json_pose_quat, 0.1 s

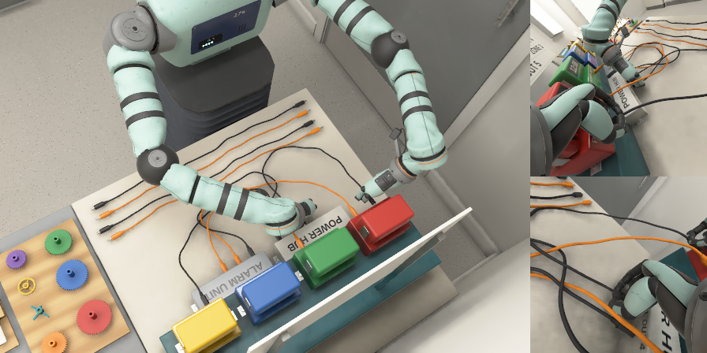R 565 -37 12, -9 -4 -99, 4 100 -4, 0, tips 15 32 91, 16 44 92, 6 38 53. L 625 103 118, -10 -2 -100, -13 99 -1, 0, tips 14 -32 90, 16 -44 92, 6 -38 52. Base. Camera 877 -435 1290, -32 27 -91, 51 86 8
{"right": {"position": [0.565, -0.037, 0.012], "rotation": [0.047, -0.021, -0.998, 0.020], "gripper": 0.000, "thumb": [0.015, 0.032, 0.091], "index": [0.016, 0.044, 0.092], "middle": [0.006, 0.038, 0.053]}, "left": {"position": [0.625, 0.103, 0.118], "rotation": [0.049, 0.063, -0.997, 0.007], "gripper": 0.000, "thumb": [0.014, -0.032, 0.090], "index": [0.016, -0.044, 0.092], "middle": [0.006, -0.038, 0.052]}, "base": [0.000, 0.000, 0.000]}

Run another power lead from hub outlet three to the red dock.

{"right": {"position": [0.570, -0.037, 0.013], "rotation": [0.047, -0.022, -0.998, 0.020], "thumb": [0.019, 0.053, 0.075], "index": [0.021, 0.024, 0.075], "middle": [0.006, 0.038, 0.054]}, "left": {"position": [0.628, 0.103, 0.118], "rotation": [0.049, 0.063, -0.997, 0.006], "thumb": [0.019, -0.054, 0.075], "index": [0.021, -0.024, 0.074]}}
